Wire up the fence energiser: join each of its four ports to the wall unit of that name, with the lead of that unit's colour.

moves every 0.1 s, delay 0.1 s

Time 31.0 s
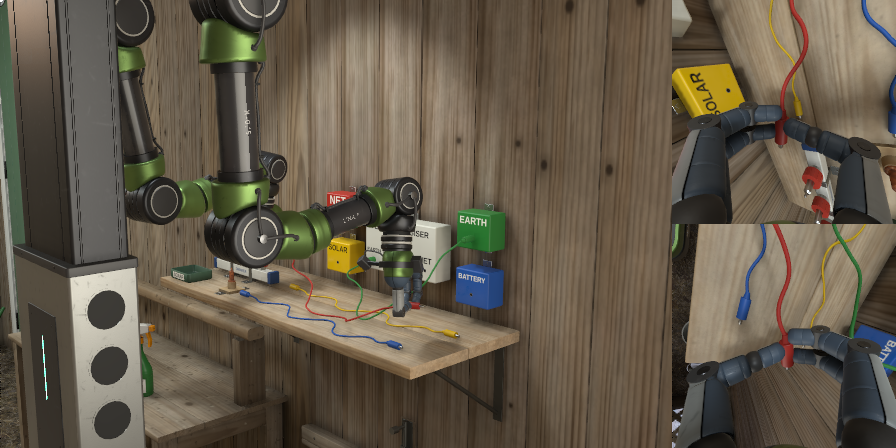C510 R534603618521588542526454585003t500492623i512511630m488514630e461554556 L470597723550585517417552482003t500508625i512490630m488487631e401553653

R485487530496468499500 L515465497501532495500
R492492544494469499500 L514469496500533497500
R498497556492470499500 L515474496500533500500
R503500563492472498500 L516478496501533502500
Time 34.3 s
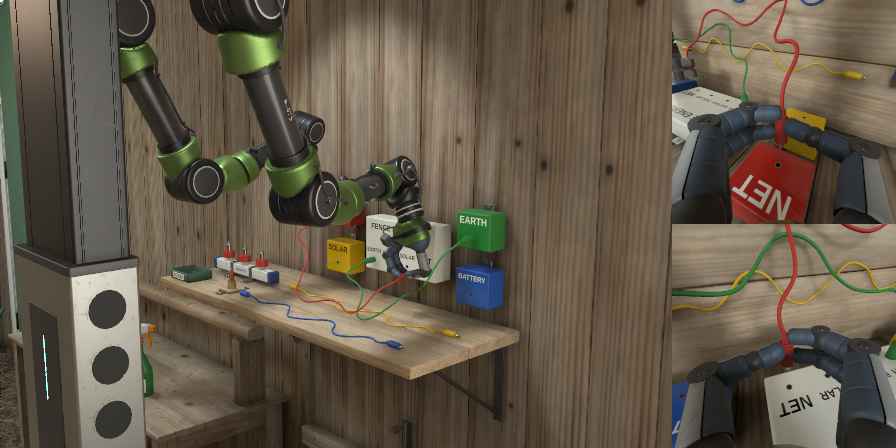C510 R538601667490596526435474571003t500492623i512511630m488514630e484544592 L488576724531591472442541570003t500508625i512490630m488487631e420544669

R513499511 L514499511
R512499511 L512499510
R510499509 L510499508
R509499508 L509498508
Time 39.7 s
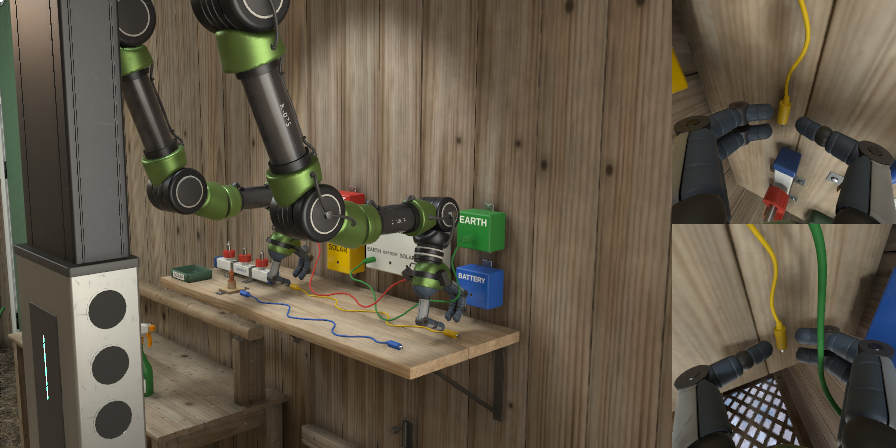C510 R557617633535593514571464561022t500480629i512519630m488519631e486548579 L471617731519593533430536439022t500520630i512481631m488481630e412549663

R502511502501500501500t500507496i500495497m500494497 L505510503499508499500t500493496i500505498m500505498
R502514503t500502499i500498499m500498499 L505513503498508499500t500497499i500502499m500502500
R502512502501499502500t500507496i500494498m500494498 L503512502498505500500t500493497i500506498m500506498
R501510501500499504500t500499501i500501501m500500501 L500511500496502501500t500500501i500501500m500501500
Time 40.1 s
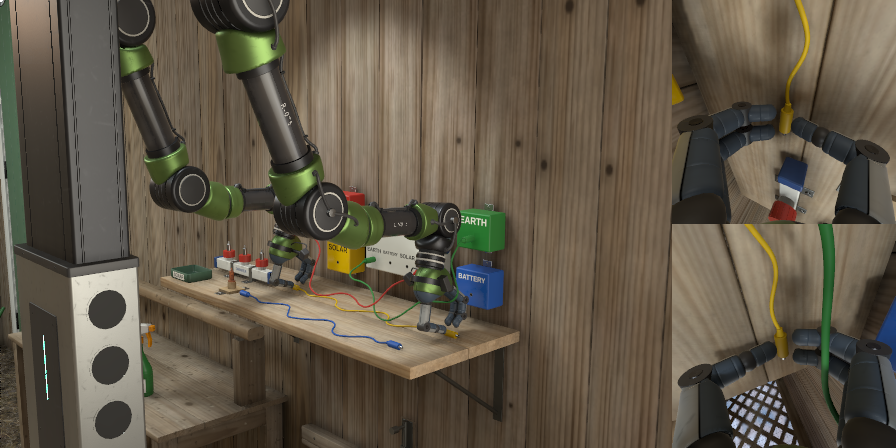C510 R557620634534593514571465560014t500484627i512516629m488515629e487547580 L473620732522593530426536443015t500516627i512484630m488484629e413548664

R500509499499499505500t500505498i500497499m500496499 L500509500495501502500t500502502i500499501m500499501
R499508499499499506500t500497503i500502502m500502502 L499508499495501502500
R499508499499499505500t500496504i500501502m500503502 L499508499495501502500t500504503
R499507499t500494505 L499508499t500505504
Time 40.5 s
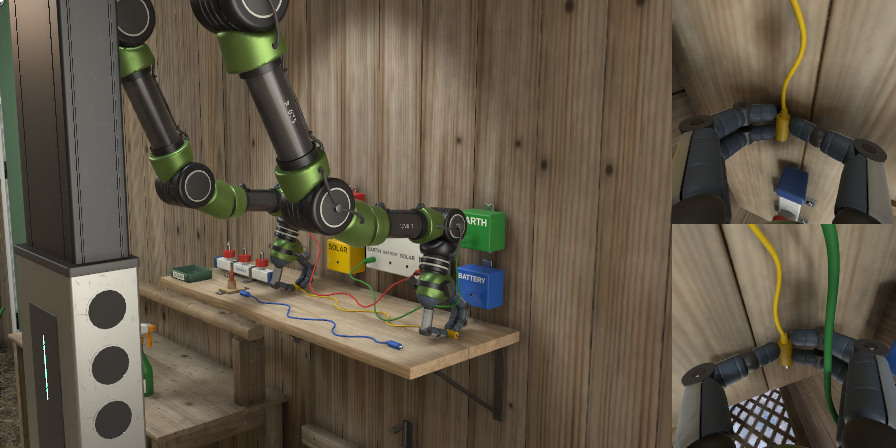C510 R558623634529595514572469562010t500488626i512515629m488515630e490546582 L473623732521595524424531443012t500513626i512484630m488484630e416546667

Rt500493506 Lt500507505
R499506499500500501500t500491506m500501501 Lt500508506
Rt500490507 Lt500510507
Rt500489508 Lt500511507
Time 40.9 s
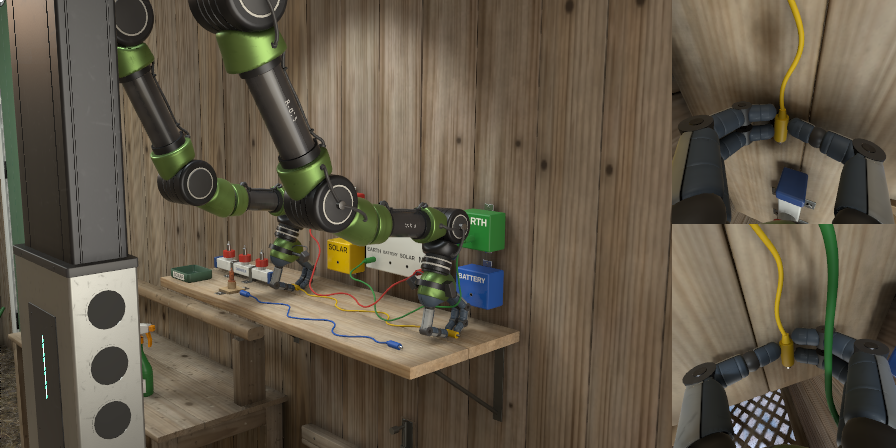C510 R558623634526595514573471562011t500488626i512516631m488517631e492545583 L473623732520595522423529443011t500512625i512484630m488484630e417545669

Rt500496506i500496500m500495500 Lt500504506i500504500
Rt500500504i500495500m500494499 Lt500501504i500505500
Rt500501504i500495500m500497499 Lt500500504
Rt500496503i500499500m500498499 Lt500501502i500502499m500503499
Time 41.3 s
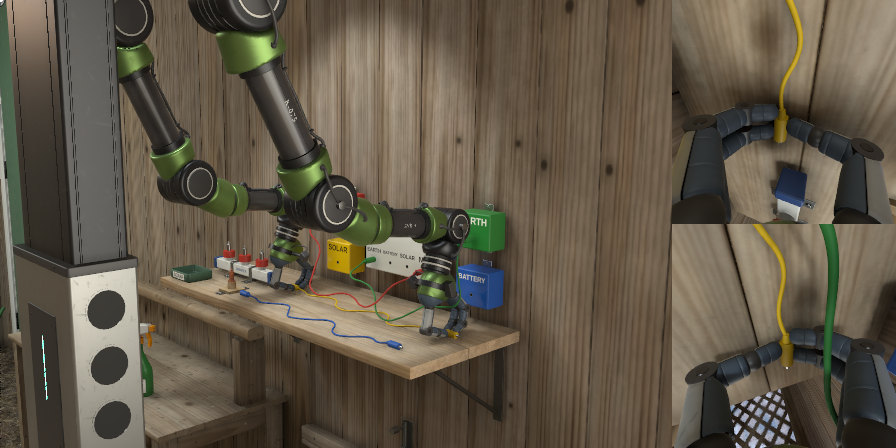C510 R557623634526596514573471562007t500490626i512513631m488515632e492545583 L473623732520595522423529443009t500510626i512486631m488483630e417545669

Rt500505498i500492496m500490495 Lt500494497i500509495m500511495
Rt500512491i500485491m500483490 Lt500487490i500516490m500517490
Rt500518487i500481488m500479487 Lt500484488i500518489m500518489
Rt500517488m500480488 Lt500485490m500518491
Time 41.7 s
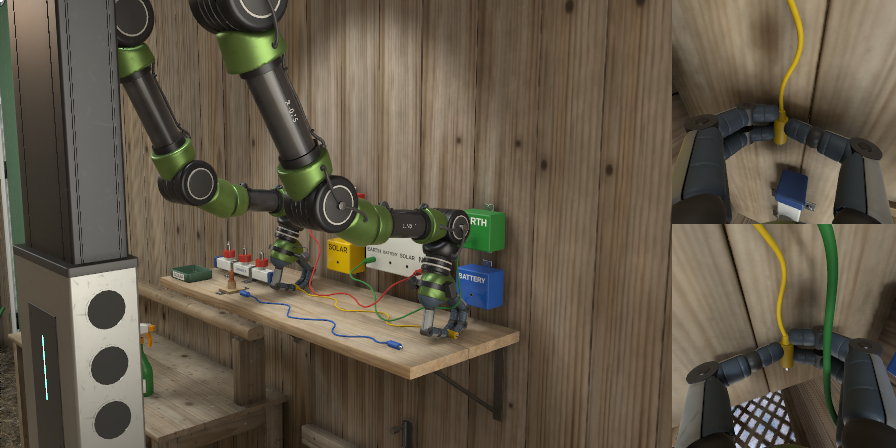C510 R558624634526595514573471562005t500491625i512512630m488514631e492545583 L473624732520595522423529443005t500509624i512488629m488485629e417545669

Rt500515490 Lt500487493i500516491
Lt500487493
Lm500518490
hold
R499503498500500500500 L499502499500500500500
R498496497502497497500 L498496499501502499500
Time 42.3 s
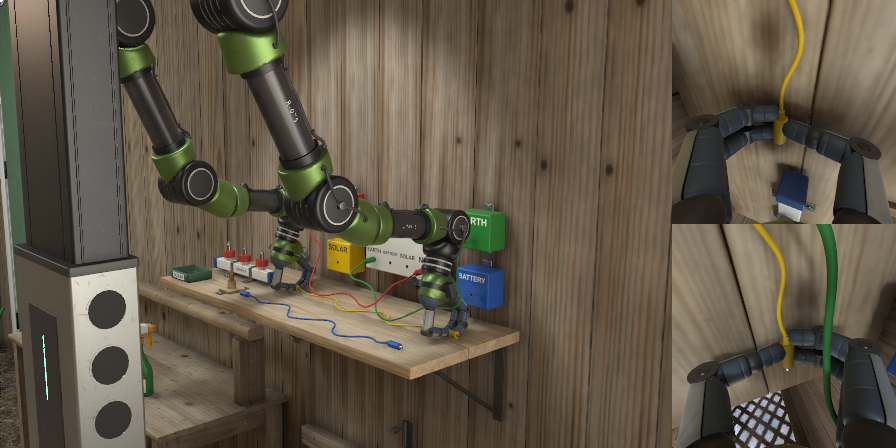C510 R558624635526595514573471562003t500493623i512512630m488514631e492545583 L473624732520595522423530443004t500507622i512488629m488485630e417545669

R496486493505494494500 L497488499502505497500
R494473485508489491500 L496480499503511495500
R491461475510485490500 L494474499504515494500t500486491i500517489m500518489
R488455464511480490500 L492475500505519493500
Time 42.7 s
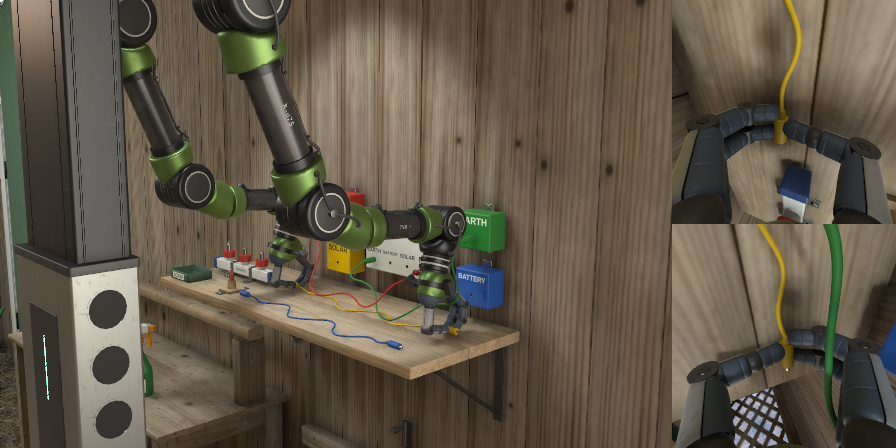C510 R557620633530593520567464565003t500492624i512511630m488514631e486548578 L473621732524594522421533448004t500508623i512488630m488486630e414547667

R487453457511477491500 L491480503505521493500
R487455452509475493500 L492486505504523493500
R487457451506474496500 L493491506503523493500
R484462459503472498500 L495494506502523493500
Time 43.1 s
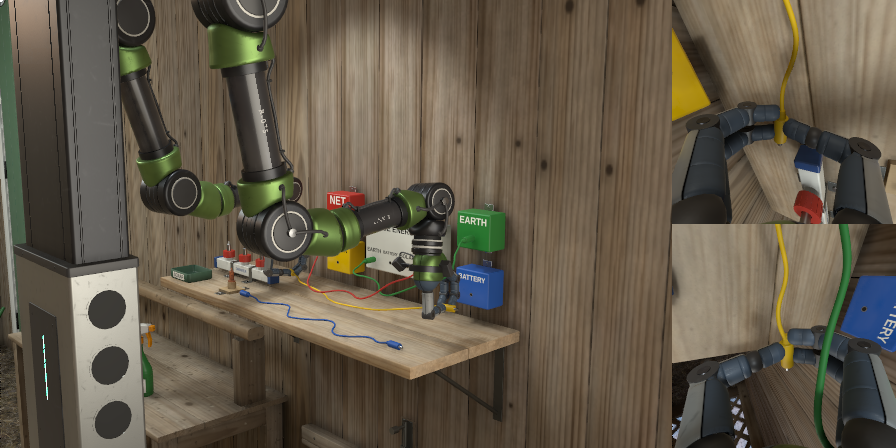C510 R554606622533587538548450572003t500492624i512511630m488514631e471553563 L471614732536591520415541467004t500508623i512488630m488486630e408550662

R481466471500470499500 L497495503502523493500
R477474494498469499500 L499495500501523493500
R475482516495470499500 L501495497501523493500
R474493540493471499500 L504494494500523493500
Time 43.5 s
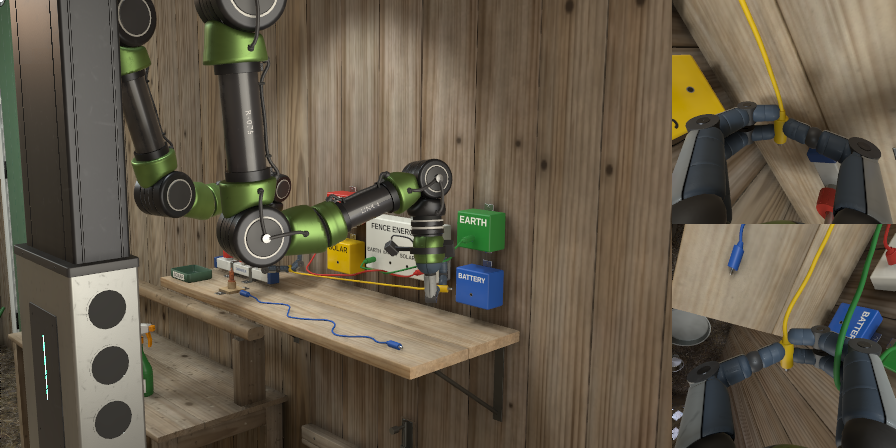C510 R547592610518585550516447583003t500492624i512512631m488514631e464554558 L470612734549587509413550495004t500508623i512488630m488486630e405550661

R474501556492474499500 L508495491500524493500
R475507566492477499500 L512495487499524493500
R476510569492480499500 L514496485499523493500
R477512570492481498500 L516495482498523493500
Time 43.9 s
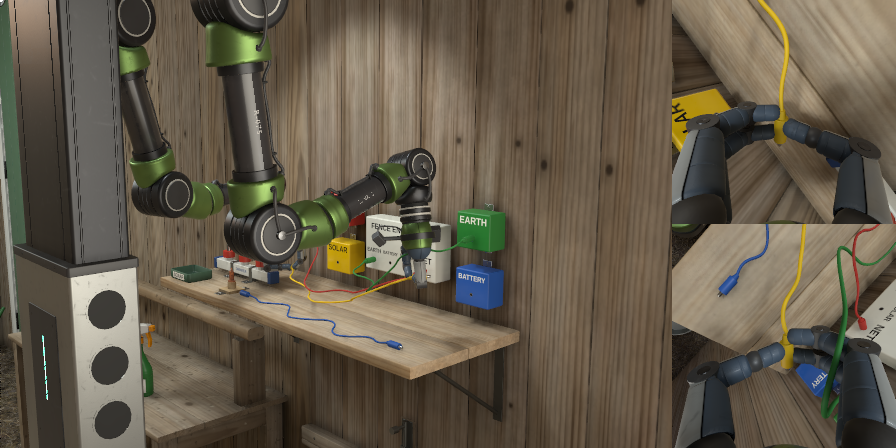C510 R538592627503589546487455588003t500492624i512511630m488514631e469553563 L473610731556582493420556519004t500508623i512488630m488486630e405550661

R478512570491481497500 L518495481498523494500
R479512570490480495500 L519495482498523494500
R482511569490479495500 L520496485498523495500
R485510563490479494500 L518497490497522496500
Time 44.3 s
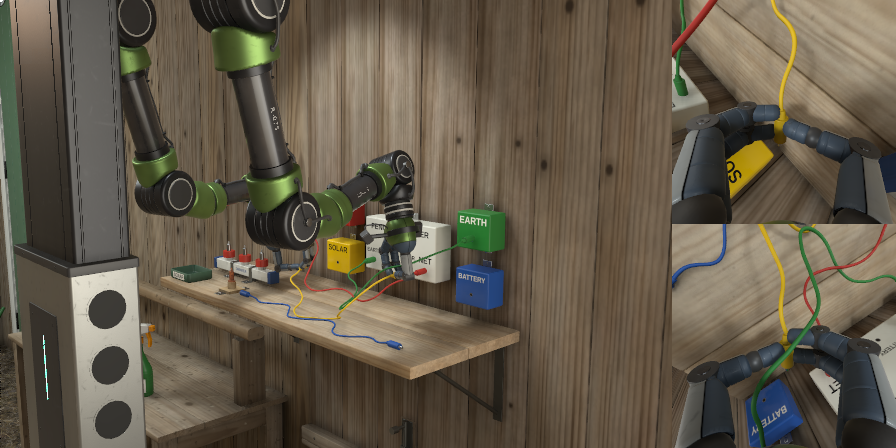C510 R530596651496594535465466588003t500492624i512511630m488514631e476550578 L479608725558578475432563539004t500508623i512488630m488486630e406550662

R490508555491480494500 L517497495498521497500
R495506541492483494500 L514497499498517498500
R499503528494485495500 L511497501499513498500
R501501516497489496500 L507498501500509499500
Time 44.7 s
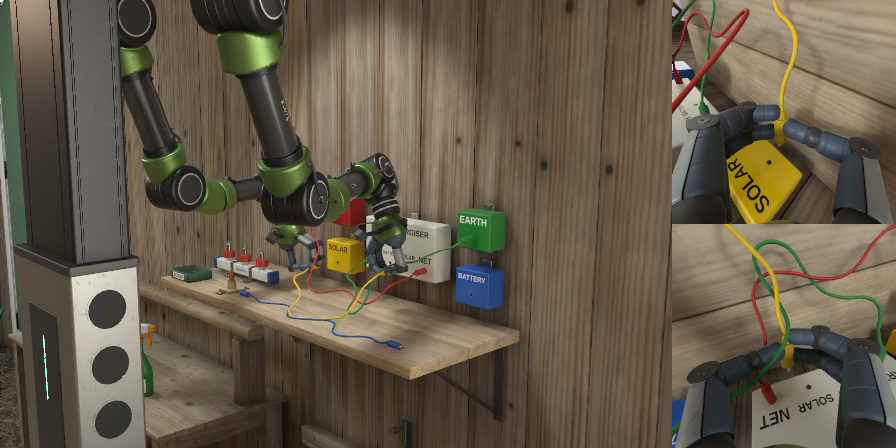C510 R527599670496597523445478581003t500492624i512511630m488514631e480543595 L484608722553575460445566551004t500508623i512488630m488486630e411547668

R502500508499492498500 L504499500500506500500
R501500502500496499500 L502499500
R501499500 L501499500500502500500
hold
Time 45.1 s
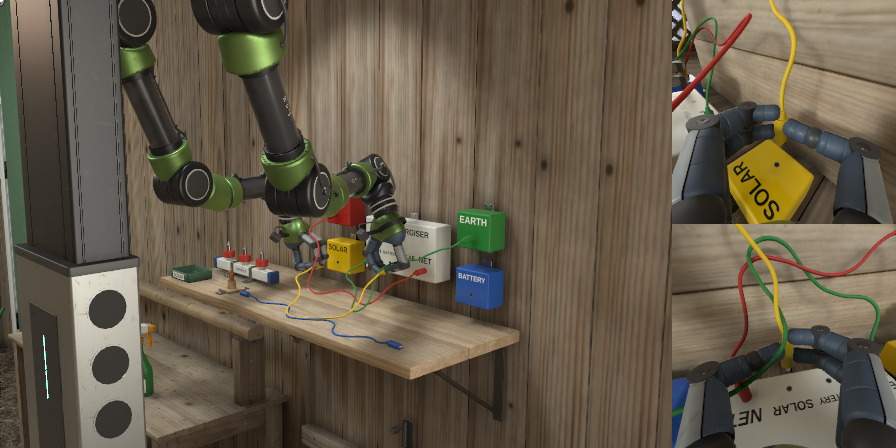C510 R527600676497598518434484574003t500492624i512511630m488514631e481541600 L487607723549574454452567556004t500508623i512488630m488486630e414546671

hold
hold
hold
R503500501 L503500501500498500500
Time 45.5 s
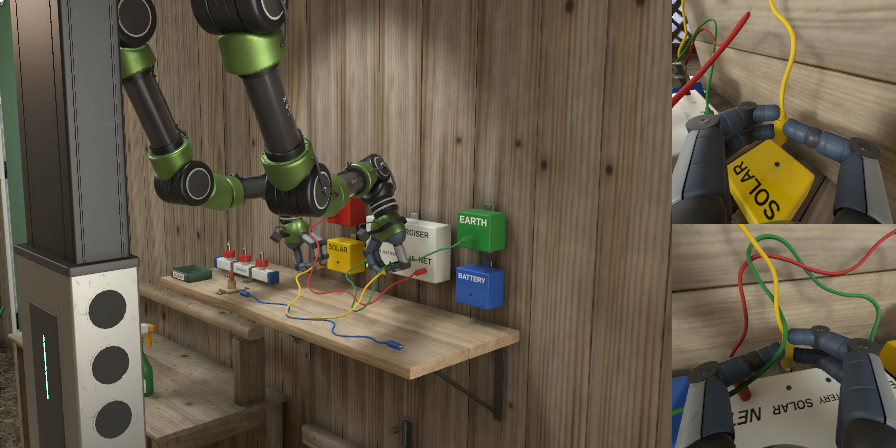C510 R527600676497598518434484573003t500492624i512511630m488514631e481541600 L487607723549574453453567557004t500508623i512488630m488486630e414545671

R506500504 L508500504500497500500
R511500509499500500500 L512500507501497500500
R513500511 L514500510501498500500
R514499512 L513500510
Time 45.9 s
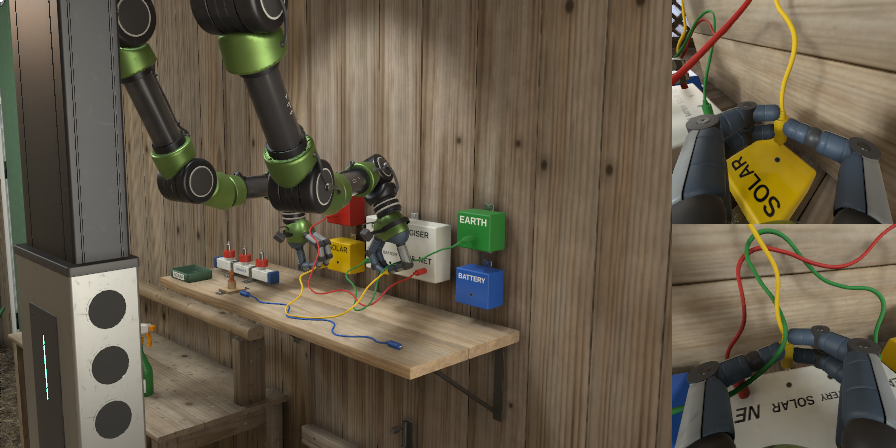C510 R530601678497598518434485573003t500492624i512511630m488514631e483540602 L490608725550574455451567556004t500508623i512488630m488486630e416544673

R513499510 L513499510500499500500
R511499508 L511499508
R510499507 L510498508
R510499508 L510499508
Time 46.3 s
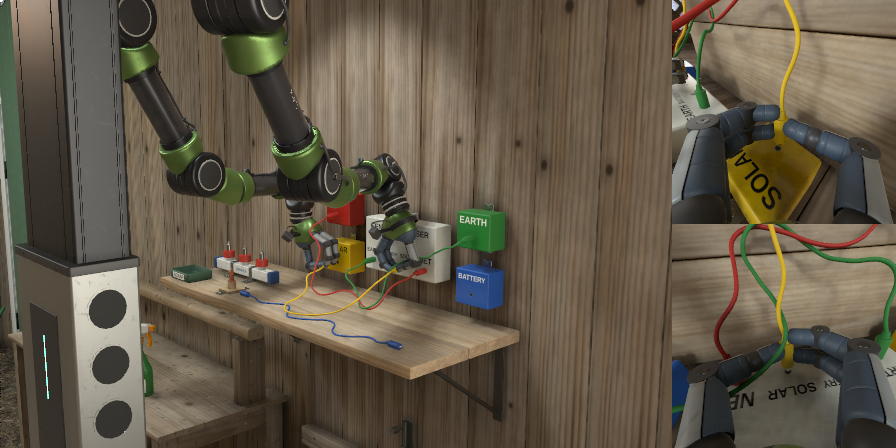C510 R534601682497598517434485573003t500492624i512511630m488514631e486535607 L494608728550574455450567555004t500508623i512488630m488486630e420541677

R511499509 L511499509
R513498510 L512499511
R514498512501500499500 L513499512
R513499511 L513499511
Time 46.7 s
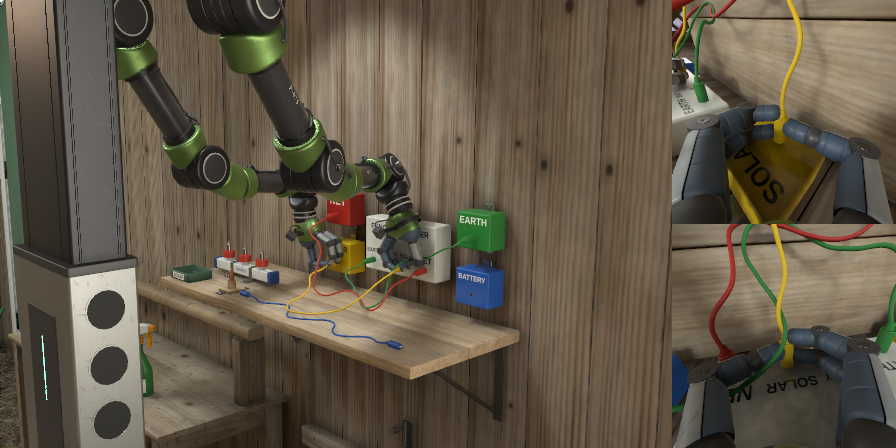C510 R537600684497598517434485573003t500492624i512511630m488514631e489532611 L497608730550574455451567555004t500508623i512489630m488486631e423538681

hold
L510500508
hold
hold
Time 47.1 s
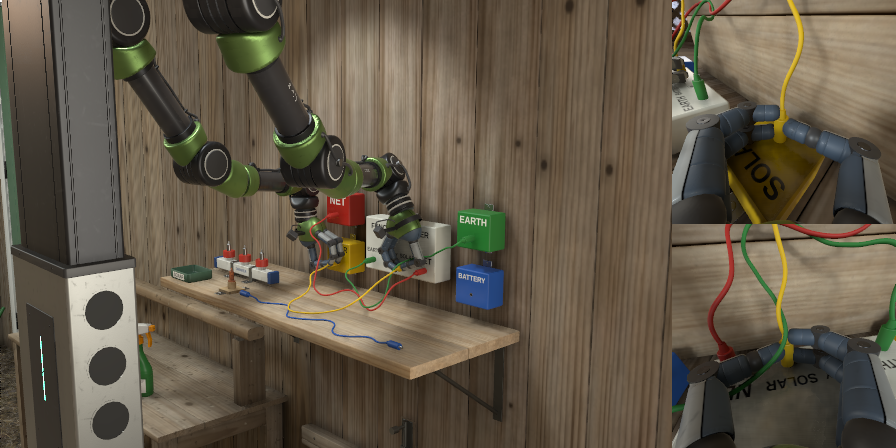C510 R537600684497598517433485573003t500492624i512511630m488514631e490530613 L497608731550574455450567555004t500507623i512488630m488485631e425536682

R504500503 L504500503
R499500499 L499500499
R498500498 L498500498
R498500498
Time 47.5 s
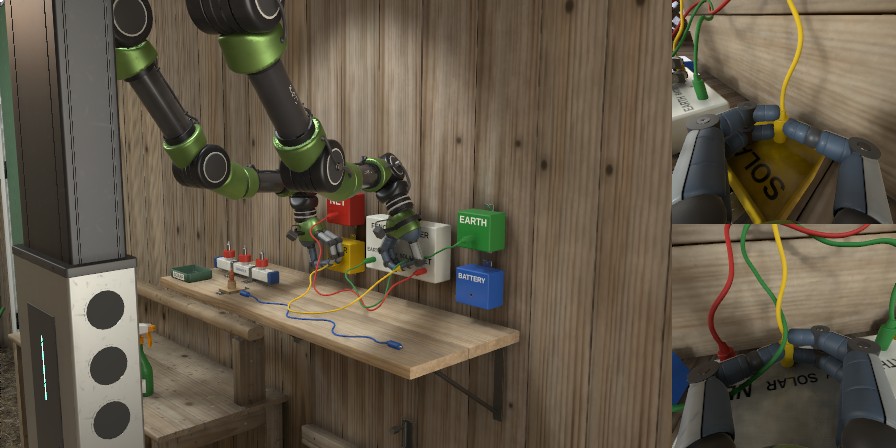C510 R537600684497598518434485573003t500492624i512511630m488514631e489531611 L497608731551574456451567555003t500507623i512489630m488485631e424538681

hold
hold
hold
R501500500t500512493i500486492m500483490 L501500500t500488492i500515491m500517490
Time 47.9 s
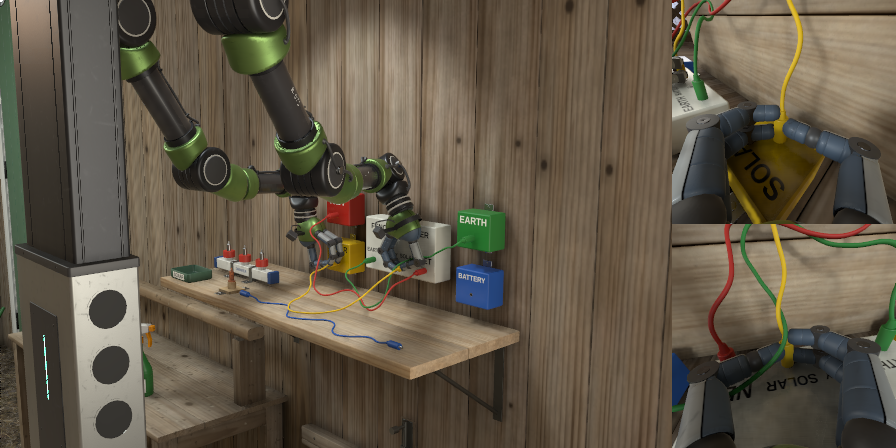C510 R537600684497598518434485573003t500492624i512511630m488514631e488533610 L497608731550574456451567555003t500507623i512489630m488485631e423539680

R502499501t500497506i500501502m500498501 L500498501t500497499i500506496m500509495
R501498500t500476515i500521510m500518509 L491494500500498500500t500508505i500496500m500499499
R499498498t500467516i500524508m500525509 L480489498501495501500t500512506i500492501m500496500
R497498496t500467510i500527507m500525506 L466488494502488502500t500513505i500492501m500495500
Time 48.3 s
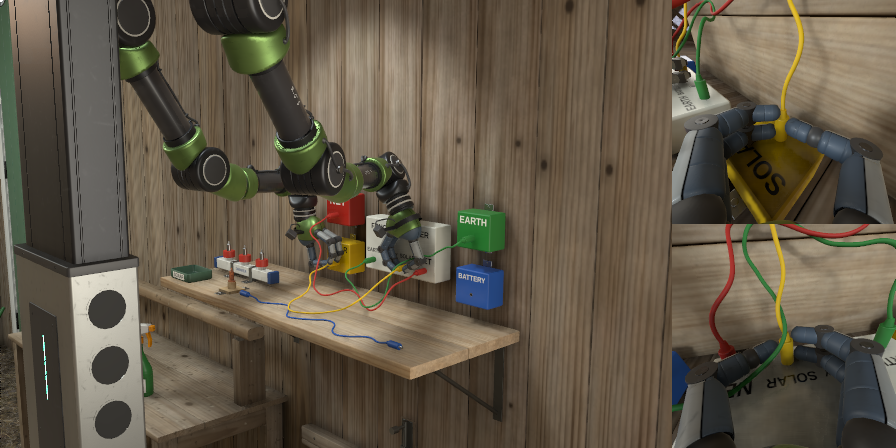C510 R537600684497598518434485573025t500480634i512521637m488522638e488532610 L496606731551574456450567555008t500512626i512487630m488485630e422539680

R497496494t500473504i500515503m500513502 L458489490503481503500t500507502i500495501
R499497492t500477501i500507501 L455493485504475503500
R501497491t500481500i500501500 L457497482504471504500
R502497491 L460501480504470505500t500499500
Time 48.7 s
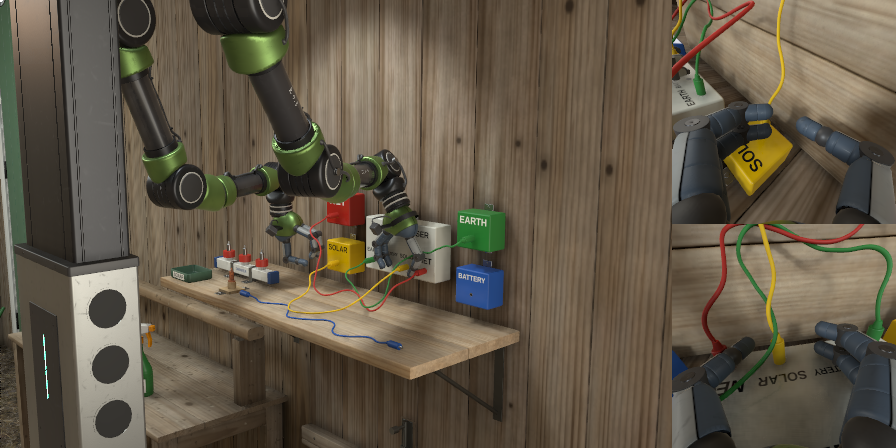C510 R535598685498598518433485573064t500459641i512540641m488540641e487533610 L481604729557577472436563544023t500521630i512481631m488481631e411547669

R503498491 L463503481503469506500
R503498492 L464505482502469506500m500501500
R503497492 L463505482502469506500
R503495492t500488500 L462505481501469507500
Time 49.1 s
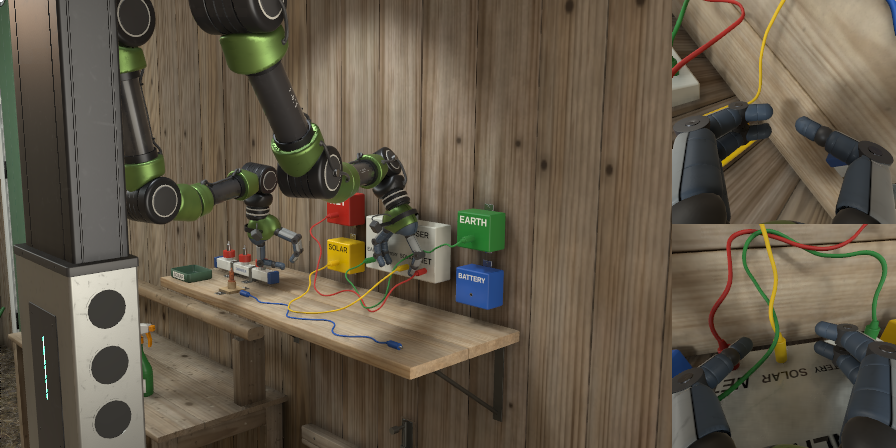C510 R535597684497598518433485573066t500457640i512540641m488540641e487534609 L468605724558582496420557519022t500520630i512481631m488481631e400552654

R503494492t500489500 L463504481501469507500
R502492492 L463505482501469507500
R502491492 L464506483500469507500
R502490493t500491499 L466507484499469507500
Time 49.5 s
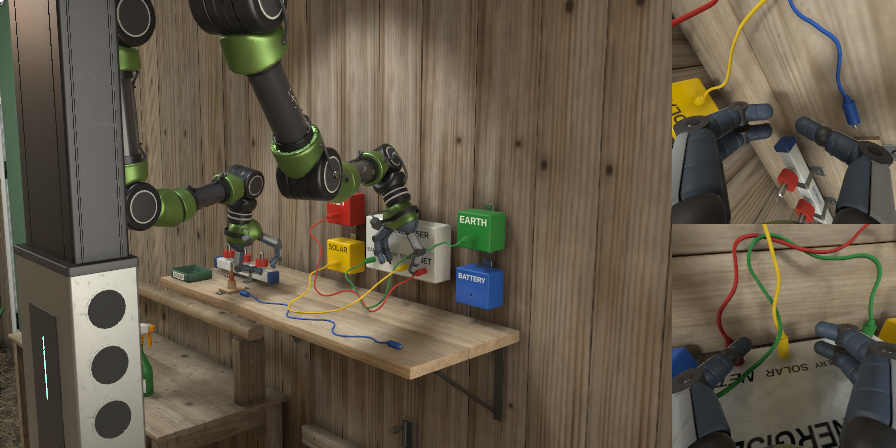C510 R535595683497598518433485573067t500456641i512540641m488540641e487535608 L455607718548586518414550488022t500520630i512481631m488481631e391554643

R502488493 L469509486498469507500
R500487493t500494500 L475512489498471507500
R499487493t500497500 L481514492497474507500
R498486494t500506500 L488515496497479506500
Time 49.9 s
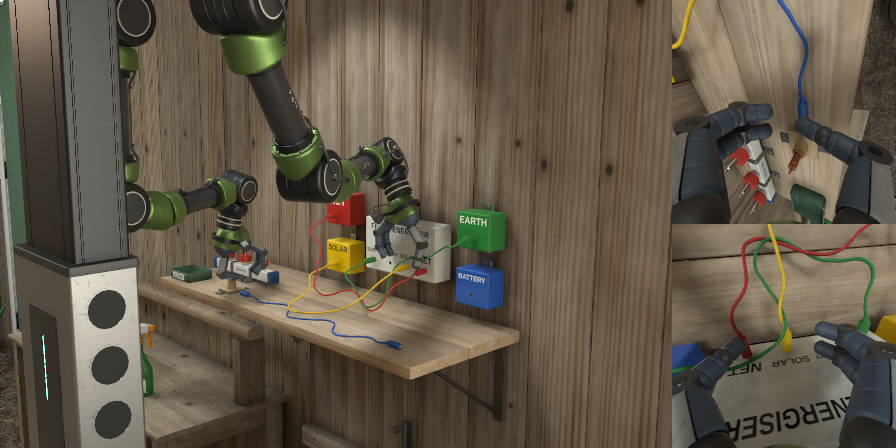C510 R535591681497598518434485573074t500449640i512540641m488540641e486536607 L444611715532590531421543457022t500520630i512481631m488481631e387554637

R497487494t500509500 L494515498497484505500
R497489495t500508500 L499512500498489503500
R497491495t500505500 L501509501498493502500
L501505500499496501500
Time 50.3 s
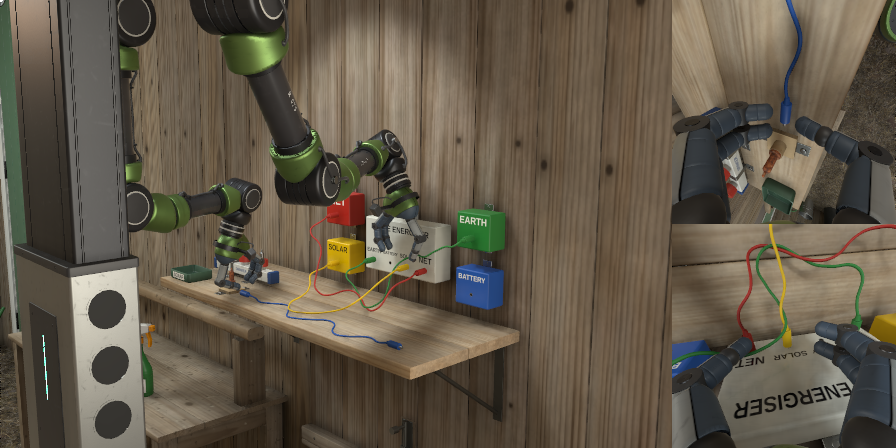C510 R535587679497598518434485573066t500457640i512540641m488540641e486537605 L442616714521592533428537441022t500520630i512481631m488481631e388554638

L500502500499498501500
hold
hold
L500499499
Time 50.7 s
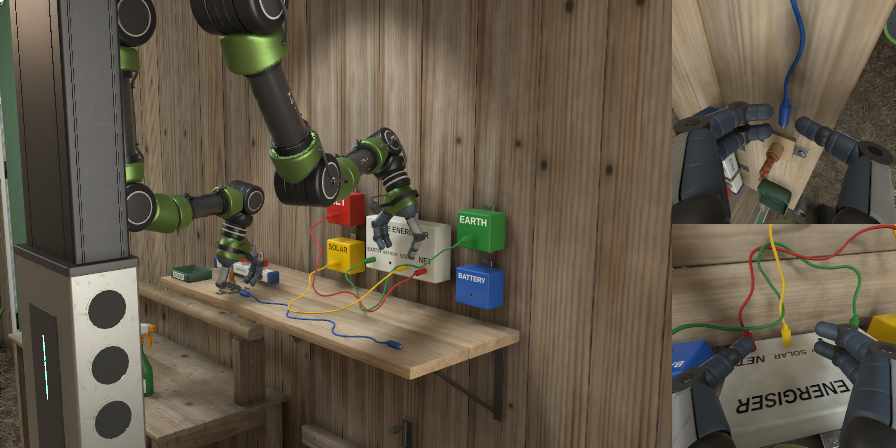C510 R534586679497598518434485573064t500458640i512540641m488540641e485537605 L442617715519593533429536439022t500520630i512481631m488481631e389554640

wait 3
R495499493503503503500t500505494i500495494m500496494
R490499486507506506500t500512489i500488489m500488489
R484499477512511509500t500512491i500488491m500488491
R481499471516514511500t500510495i500490495m500490495
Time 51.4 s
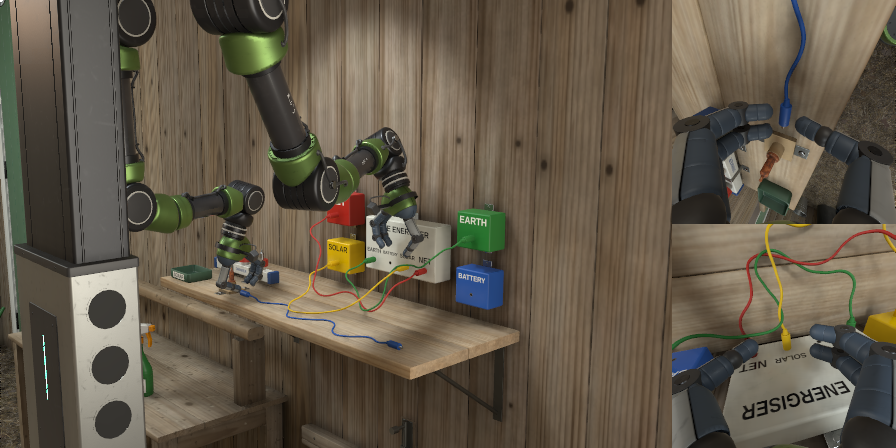C510 R532586677494597522438479575047t500467633i512531633m488532634e485539603 L442617715519593532429536439022t500520630i512481631m488481631e389554640

R478501463518518512500t500508498i500494499m500492498
R476503457518521511500t500506499i500495500
R476506453518524509500t500506500i500495500m500495500
R478508452518526508500t500501500i500499500m500499500
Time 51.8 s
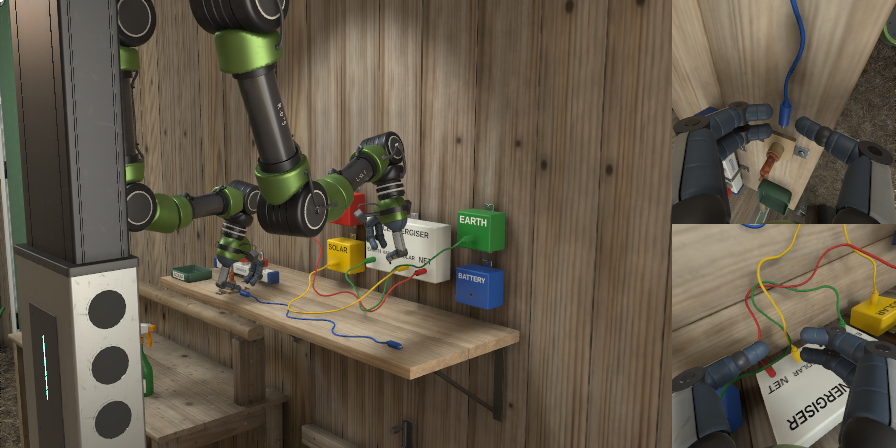C510 R524586665490589544459456580029t500477630i512523631m488523631e479548586 L442617715519593532429536439022t500520630i512481631m488481631e389554640

R482511452517528506500t500506497i500495498m500495498
R485513452514529504500t500502500i500497500m500498500
R490516452511531502500t500506498i500496499m500496499
R495518452507531500500t500499501i500500501m500501501
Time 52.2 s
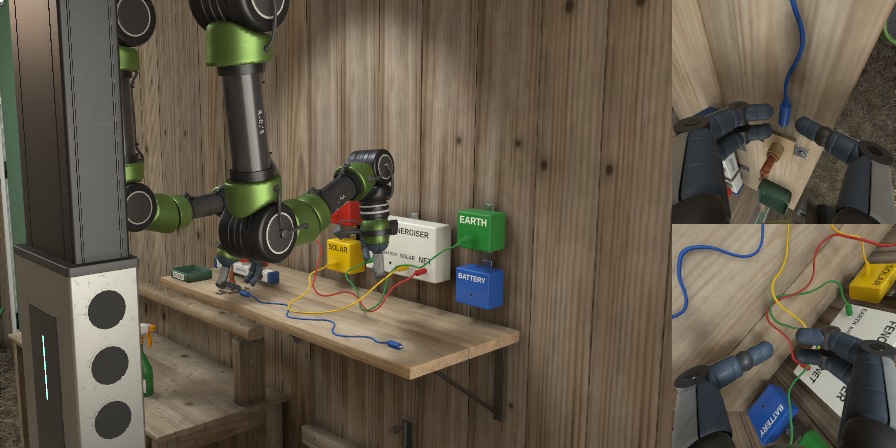C510 R519590649503578562489439578021t500481629i512519630m488519630e466554563 L442617714519593532429536439022t500520630i512481631m488481631e389554640

R500521454503532500500m500500501
R504523455499532500500
R507525458495532501500
R508526461491532502500
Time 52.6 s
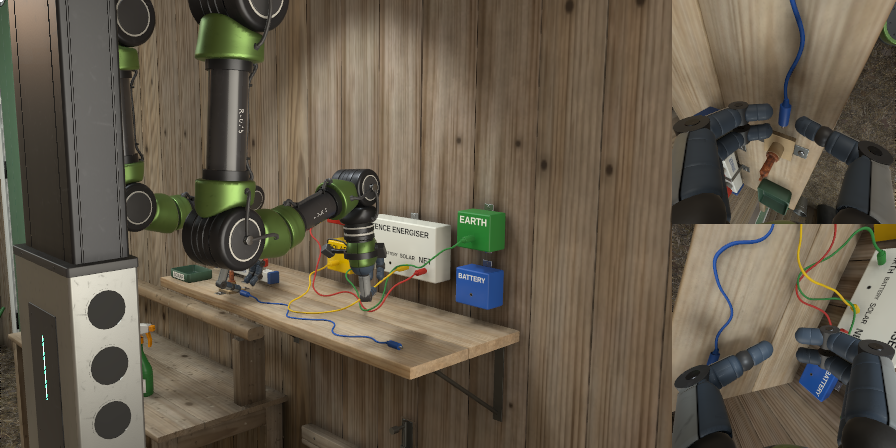C510 R519597633526576559519436574022t500480629i512519631m488519631e454553548 L442617714519593532429536439022t500520630i512481631m488481631e389554640

R509527465489531504500
R510527469487530506500
R510527474488528508500
R510526481489525508500
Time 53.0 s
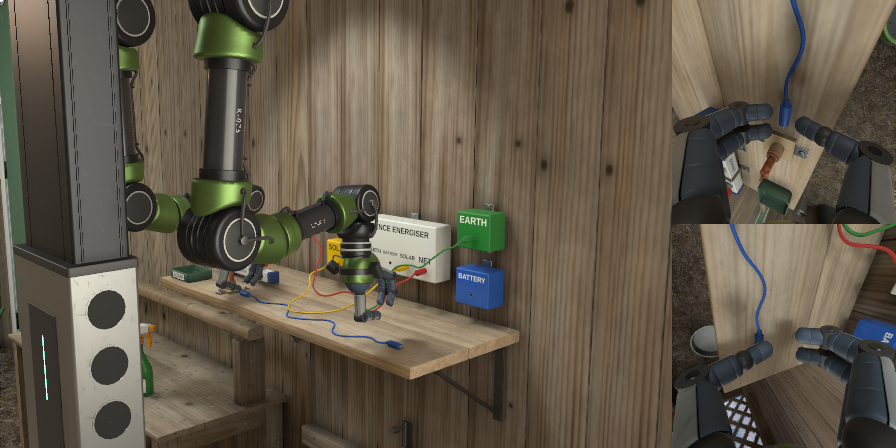C510 R523607621540584536549447569022t500480629i512519631m488519631e453553546 L442617715519593532429536439022t500520630i512481631m488481631e390554640

R508523488490520508500
R506518494491515508500
R504512497494509506500
R502508500496506505500
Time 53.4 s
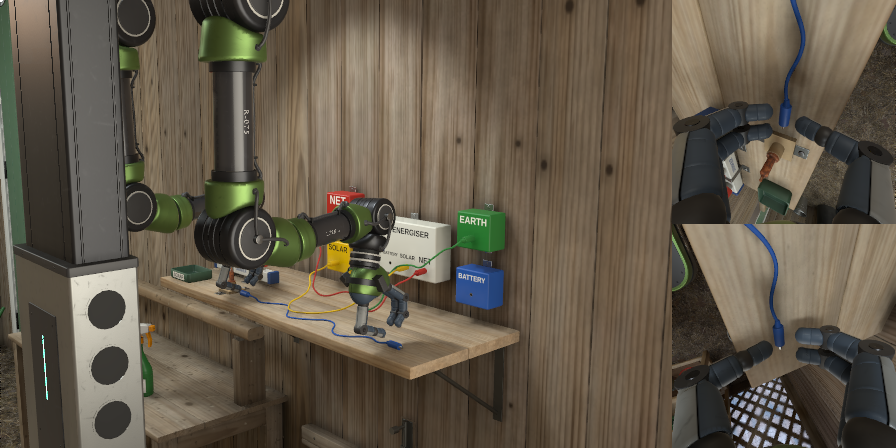C510 R526615616538591516569461560022t500480629i512519631m488519631e458554553 L442617715519593532429536439022t500520630i512481631m488481631e389554640

R501504500
R500502500
hold
R499500500500500500500
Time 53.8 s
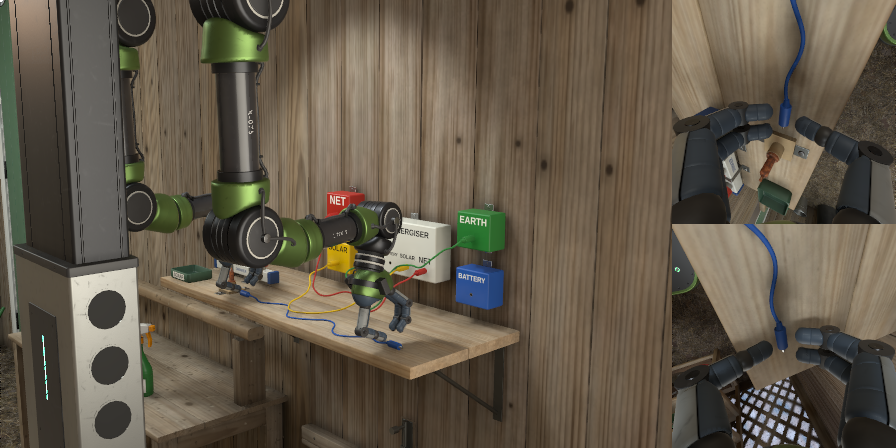C510 R526617616535593513573465559022t500480629i512519631m488519631e461554556 L442617715519593532429536439022t500520630i512481631m488481631e389554640

hold
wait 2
R501505501501499500500t500503501i500497500m500497500 L501506502500500499500t500497500i500503500m500503500
R503510502501498500500t500504498i500496498m500496498 L502512505499500498500t500496498i500503499m500503499
R503513502501498501500t500502500i500497500m500498500 L502515505t500498500i500503500m500502500
